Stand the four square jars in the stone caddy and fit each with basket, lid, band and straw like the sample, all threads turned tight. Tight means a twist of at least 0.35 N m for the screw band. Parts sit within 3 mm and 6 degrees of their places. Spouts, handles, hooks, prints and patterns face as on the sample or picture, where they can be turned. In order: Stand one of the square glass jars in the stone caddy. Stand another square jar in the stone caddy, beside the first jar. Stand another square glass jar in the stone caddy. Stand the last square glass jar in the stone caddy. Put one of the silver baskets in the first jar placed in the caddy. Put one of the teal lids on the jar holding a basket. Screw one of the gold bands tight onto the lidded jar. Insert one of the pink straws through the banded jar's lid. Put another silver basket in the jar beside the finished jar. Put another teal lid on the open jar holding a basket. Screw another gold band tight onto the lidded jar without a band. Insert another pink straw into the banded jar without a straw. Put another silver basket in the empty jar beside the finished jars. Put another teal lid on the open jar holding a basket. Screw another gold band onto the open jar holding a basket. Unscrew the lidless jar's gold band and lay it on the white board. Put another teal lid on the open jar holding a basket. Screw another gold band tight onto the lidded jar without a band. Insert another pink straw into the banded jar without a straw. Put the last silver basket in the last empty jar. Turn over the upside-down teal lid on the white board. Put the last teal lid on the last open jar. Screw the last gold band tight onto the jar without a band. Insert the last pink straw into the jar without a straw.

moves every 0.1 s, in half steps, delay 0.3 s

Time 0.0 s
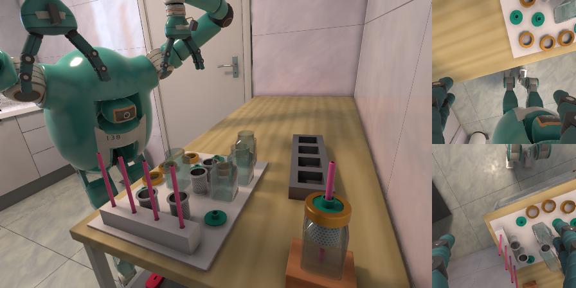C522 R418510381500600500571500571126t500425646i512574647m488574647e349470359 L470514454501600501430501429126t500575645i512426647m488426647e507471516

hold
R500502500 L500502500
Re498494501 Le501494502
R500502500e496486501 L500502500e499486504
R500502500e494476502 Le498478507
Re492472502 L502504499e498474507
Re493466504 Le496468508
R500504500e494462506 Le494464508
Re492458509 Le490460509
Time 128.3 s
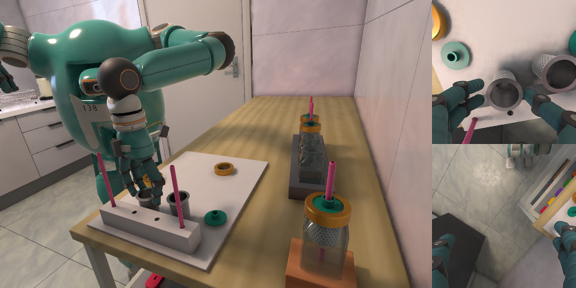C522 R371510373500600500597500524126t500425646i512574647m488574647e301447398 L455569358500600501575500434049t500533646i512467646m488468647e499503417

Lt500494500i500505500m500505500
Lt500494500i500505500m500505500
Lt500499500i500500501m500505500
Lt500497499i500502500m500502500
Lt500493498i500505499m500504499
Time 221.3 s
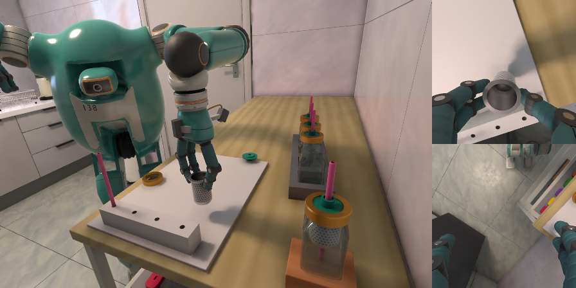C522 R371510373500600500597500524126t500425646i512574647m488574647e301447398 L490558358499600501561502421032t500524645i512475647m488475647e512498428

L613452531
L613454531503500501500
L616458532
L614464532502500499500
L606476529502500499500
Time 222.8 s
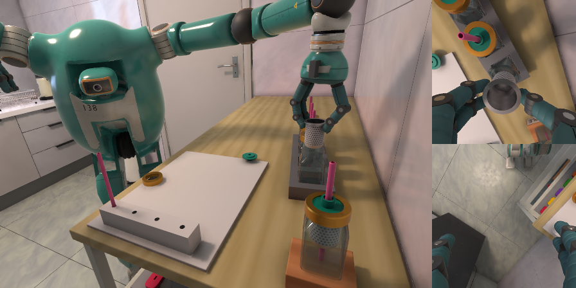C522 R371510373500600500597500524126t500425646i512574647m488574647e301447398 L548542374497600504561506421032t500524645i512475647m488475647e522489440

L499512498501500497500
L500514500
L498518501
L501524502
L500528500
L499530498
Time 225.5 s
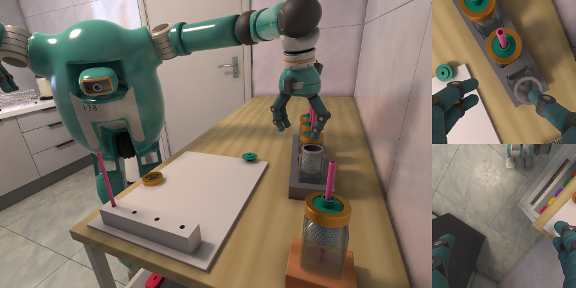C522 R371510373500600500597500524126t500425646i512574647m488574647e301447398 L540548385516596522561508421065t500541645i512459647m488459646e526489447

L455516555529502472500e486482477
L456524552531502473500e481490466
L458526552531502473500e474494460
L458534552529502474500e468502454
L460540547529502474500e462510447
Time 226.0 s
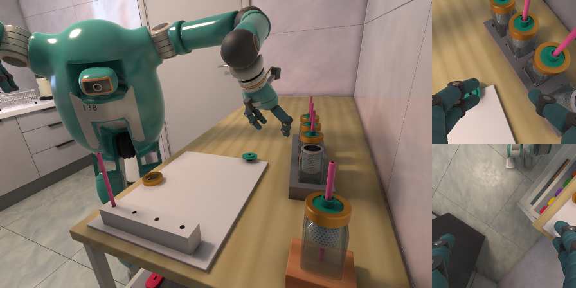C522 R371510373500600500597500524126t500425646i512574647m488574647e301447398 L528552401542579546562512423064t500541645i512460647m488460646e523486442

L466554543531500473500e452524438
L471560533527500474500e445534436
L482554521517502482500e452530450
L491546511510500491500e464524467
L497528505e482514483
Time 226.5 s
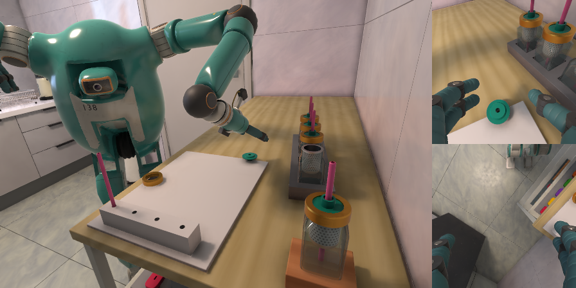C522 R371510373500600500597500524126t500425646i512574647m488574647e301447398 L518562414559550563565517426064t500541645i512460647m488460646e512490427

hold
L500502500
hold
L500502500
L502508499
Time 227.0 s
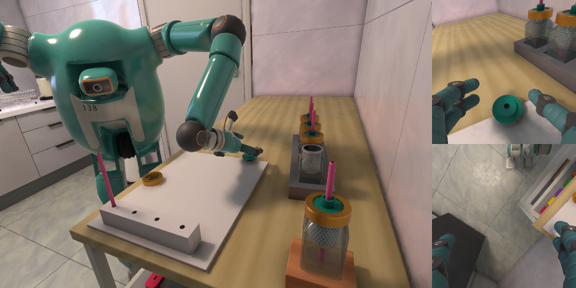C522 R371510373500600500597500524126t500425646i512574647m488574647e301447398 L516570416562541566566518427064t500541645i512460647m488460646e507494423

L501516497e489502491
L501522497e480502485
L499524498500502500500e484508488
L500524500
L501520502
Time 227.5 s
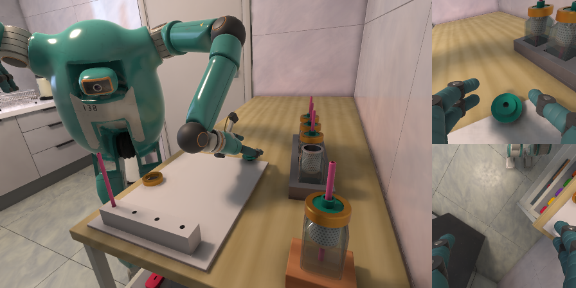C522 R371510373500600500597500524126t500425646i512574647m488574647e301447398 L517573416562542566566518427064t500541645i512460647m488460646e505494421

L500512500
L500506500
hold
hold
L500500500t500495500m500504500
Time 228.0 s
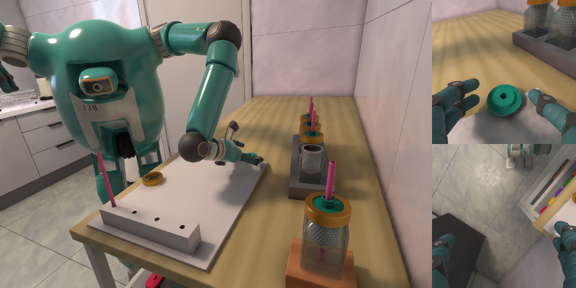C522 R371510373500600500597500524126t500425646i512574647m488574647e301447398 L517577416563542566565518427064t500541645i512460647m488460646e503497420

Lm500502501
Lt500495500m500502501
Lt500495500m500502501
Lt500495500m500502501
Lt500495500m500502501
Lm500502501
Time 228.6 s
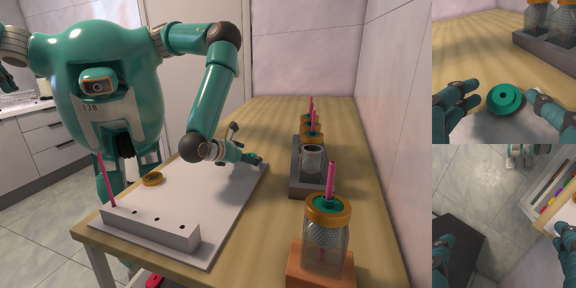C522 R371510373500600500597500524126t500425646i512574647m488574647e301447398 L517578416563542566565518426058t500536645i512460647m488462647e503497420

Lm500502501
Lm500502501
Lm500503501
Lm500503500
Lm500504500
Lm500504500
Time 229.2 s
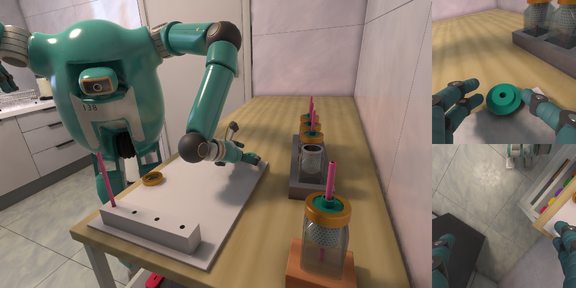C522 R371510373500600500597500524126t500425646i512574647m488574647e301447398 L517578416563542566565518426051t500531645i512460647m488466649e503497420

Lm500504500
Lm500504500
Lm500504500
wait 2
Lt500499501m500503500
hold
Lt500498501
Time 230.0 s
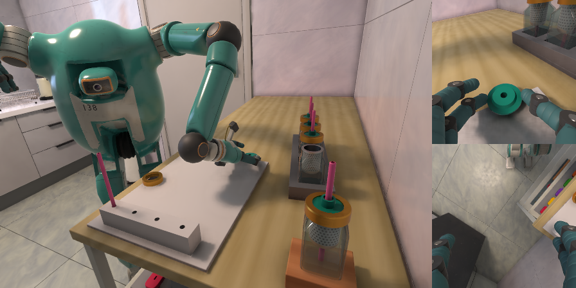C522 R371510373500600500597500524126t500425646i512574647m488574647e301447398 L517578416563542566565518426049t500531645i512460647m488472649e503497420

Lt500497500
hold
L499482498
L497460497499500503500
L494460494489500510500
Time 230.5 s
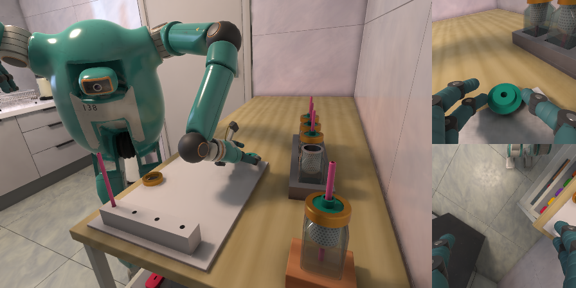C522 R371510373500600500597500524126t500425646i512574647m488574647e301447398 L517578416563542566565518426048t500531647i512460647m488472650e503497420

L493476492477500520500
L492488490471500528500
L492492488469500529500
L491494490469500529500
L491496490469500529500
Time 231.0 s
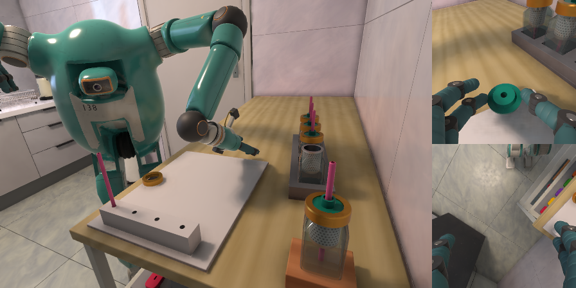C522 R371510373500600500597500524126t500425646i512574647m488574647e301447398 L515571414556559558563516424048t500531647i512460647m488472650e510486427

L492498490469500529500
L492498490470500531500
L493498492470500531500
L493498492469500529500
L493500492471500528500
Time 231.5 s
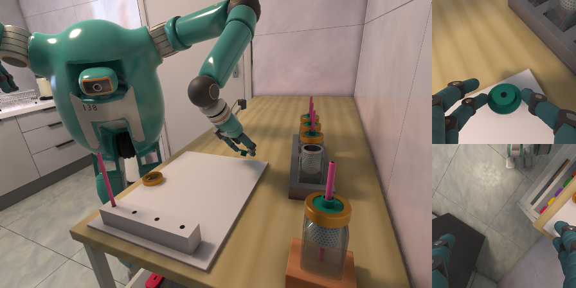C522 R371510373500600500597500524126t500425646i512574647m488574647e301447398 L512570411536585537559510420048t500531647i512460647m488472650e521478442

L495500491472500530500
L495500491470500531500
L493502492469500529500
L493504492470500531500
L493502492470502531500
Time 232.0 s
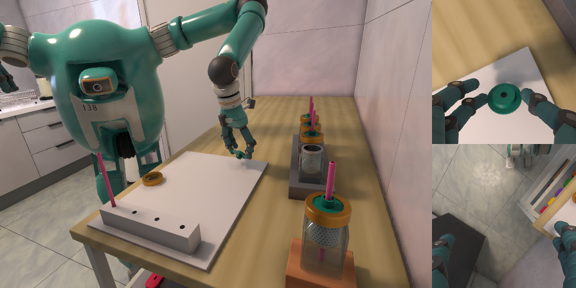C522 R371510373500600500597500524126t500425646i512574647m488574647e301447398 L510570407511599511558503418048t500531647i512460647m488472650e529476460

L493502492470502531500
L493504492472500530500
L493506492472500530500
L493506492470500531500
L493506492470500531500
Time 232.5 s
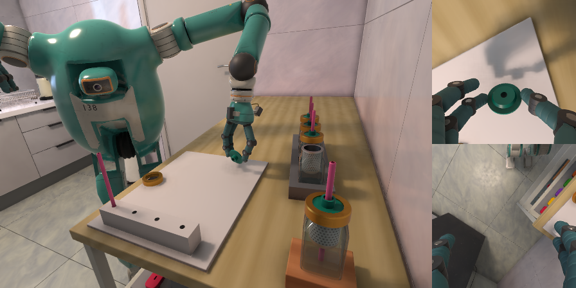C522 R371510373500600500597500524126t500425646i512574647m488574647e301447398 L507571404483597484557497418048t500531647i512460647m488472650e533476475

L493508492470502531500
L495512491475502527500
L495516491480500521500
L496512493487500513500
hold
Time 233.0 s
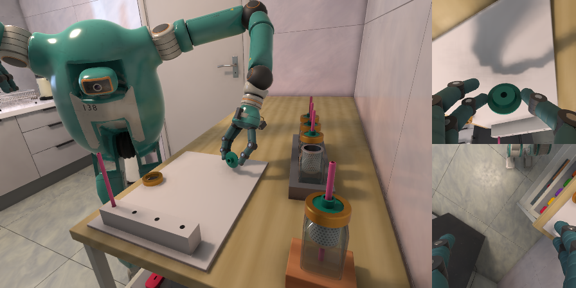C522 R371510373500600500597500524126t500425646i512574647m488574647e301447398 L504573401457581460559491419048t500531647i512460647m488472650e534479483

hold
hold
hold
L498502501510500492500
L496506499521500481500e496480468
L494506496525500475500
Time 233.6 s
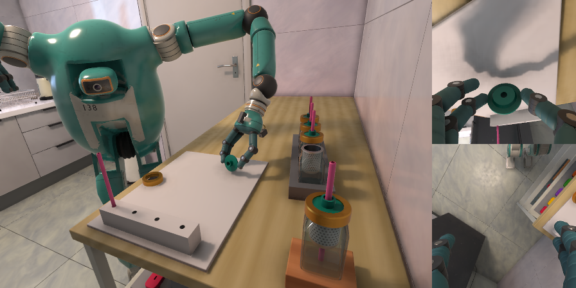C522 R371510373500600500597500524126t500425646i512574647m488574647e301447398 L503574400453576456559490420048t500531647i512460647m488472650e534481483

L499504498520500479500
L507500502512500486500
L506504506508500491500
L504502507508500493500
L504502505510500492500
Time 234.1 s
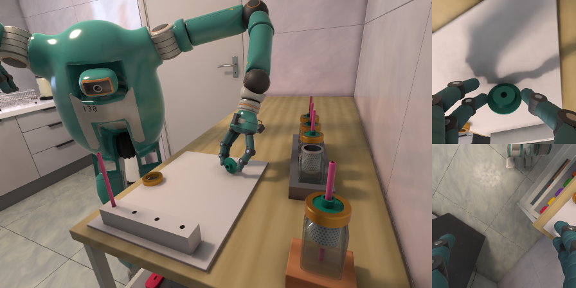C522 R371510373500600500597500523126t500425646i512574647m488574647e300448398 L504576401467589470558494419048t500531647i512460647m488472650e533477476

L504504505513500489500
L503504503514500485500
L503502501514500485500t500501499
L503504501516500484500t500502499
L503504503519500481500
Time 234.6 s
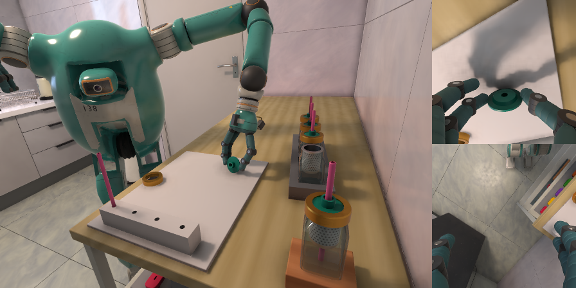C522 R371510373500600500597500524126t500425646i512574647m488574647e300448398 L505577402475594478557497418047t500530646i512460647m488472650e532477472

L502504499520500479500t500500499
L500506500522500478500t500498499
L500504500517500482500t500496499
L501502502510500491500
L503500503505500496500
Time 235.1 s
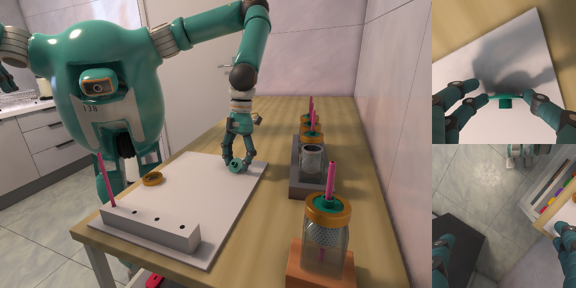C522 R371510373500600500597500524126t500425646i512574647m488574647e300448398 L506578403492600495557501418049t500533645i512460647m488473650e530476462

hold
hold
Lt500500501
Lm500501500
L500500500500498500500t500500499m500499500
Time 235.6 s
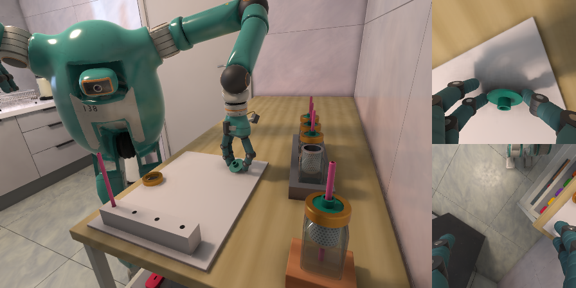C522 R371510373500600500597500524126t500425646i512574647m488574647e300448398 L507578404498600502557503418048t500531645i512460647m488472650e529476459

Lt500501499i500498500m500498500
L500498500500502500500t500503500i500496500m500497500
L500484500t500504500i500495500m500496499
L500468500t500509500i500490500m500488498
L500464500t500510500m500484497
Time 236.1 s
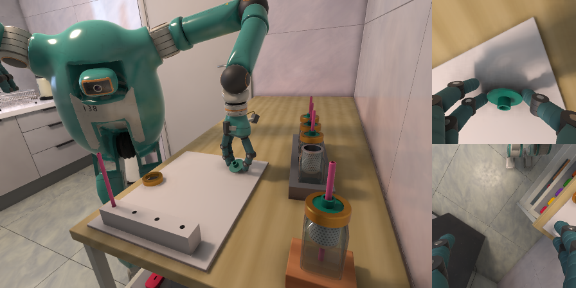C522 R371510373500600500597500524126t500425646i512574647m488574647e300448398 L507578404498600502558503418050t500532645i512459647m488471650e529476459

L501470502i500496500m500488498
L500484500i500502500m500495499
L500496500t500502500i500505499
Li500506500
hold
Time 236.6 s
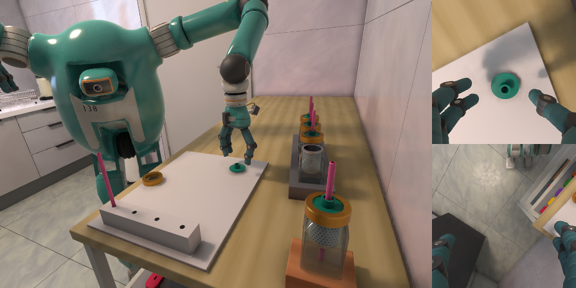C522 R371510373500600500597500524126t500425646i512574647m488574647e300448398 L507571404498600502557502418073t500543645i512450647m488456647e530473463

L500502500499502498500t500495500i500504500m500504499e496492495
L498510494497518499500t500489500i500511500m500511499
L496518489497534499500t500494500i500512500m500511500
L496518493499526498500t500497500i500503500m500502500
Lt500497500i500502500m500502500
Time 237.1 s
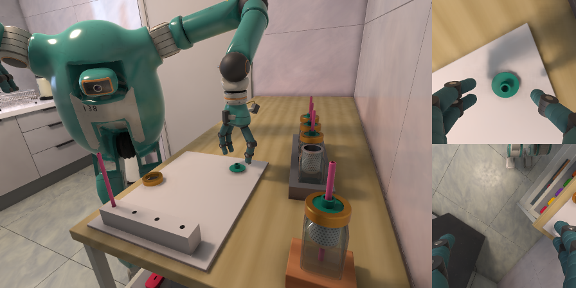C522 R371510373500600500597500524126t500425646i512574647m488574647e300447398 L507571404499600501555502417067t500542645i512457647m488458647e529473462

Lt500498500i500501500m500501500
Lt500495499i500505499m500505499
Lt500499500i500501500m500501500
Lt500496500i500503500m500503500
Lt500501501i500500501m500499501
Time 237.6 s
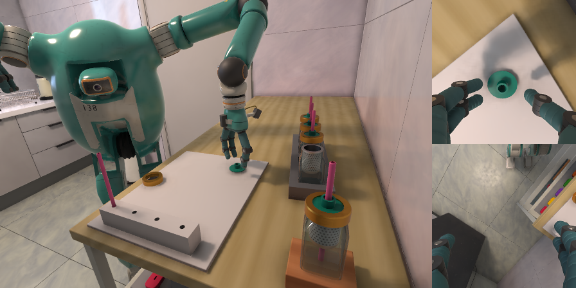C522 R371510373500600500597500524126t500425646i512574647m488574647e301447398 L506574403500600501542501409052t500535645i512465647m488465647e529474460

Lt500497500i500503500m500503500
Lt500501500i500501500m500501500
hold
Li500499500
L500502500t500496500i500504500m500504500
L502506499i500505500m500505500
L502512499t500495500i500505500m500505500
L500510500t500495500i500505500m500505500
L500506500t500496500i500505500m500505500
